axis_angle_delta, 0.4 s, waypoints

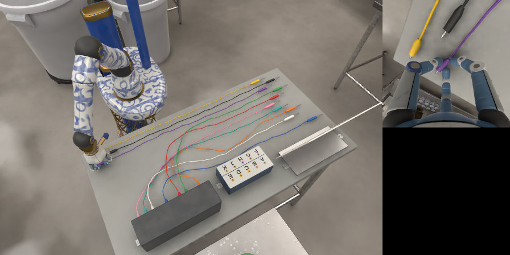R 373 -263 896, -10 0 -99, 99 13 -10, 17, tips 0 -17 147, 15 9 146, -13 8 146. Base. Camera 1084 -131 2007, -51 24 -83, 47 88 -4

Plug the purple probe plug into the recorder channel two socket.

position: -0.1 0.0 -0.3; rotation: 0.46 0.89 -0.02 0.3; gripper: 0.0; thumb: 0.0 1.8 -0.8; index: -2.0 -1.2 -1.2; middle: 1.9 -1.1 -1.2
base: 0.0 0.0 0.0
